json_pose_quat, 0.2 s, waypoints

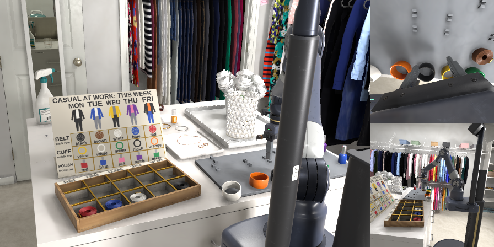R 456 -213 1001, -1 0 -100, 38 -93 -1, 73. Base. Camera -624 626 1592, 86 -37 -34, -39 -92 3
{"arm": {"position": [0.456, -0.213, 1.001], "rotation": [0.002, -0.981, -0.194, 0.004], "gripper": 0.073}, "base": [0.000, 0.000, 0.000]}

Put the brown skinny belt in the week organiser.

{"arm": {"position": [0.462, -0.269, 1.000], "rotation": [0.002, -0.973, -0.232, 0.004]}, "base": [0.000, -0.001, 0.000]}
